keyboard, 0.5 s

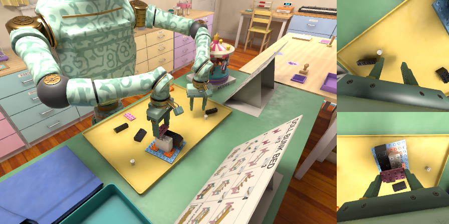R -33 490 519, -1 100 1, -52 1 -86, 63. L 132 527 699, -1 100 0, -100 -1 -2, 47. Base. Camera 598, -1 62 78, 100 1 0

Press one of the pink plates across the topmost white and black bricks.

R> d1 f5 w1 x10
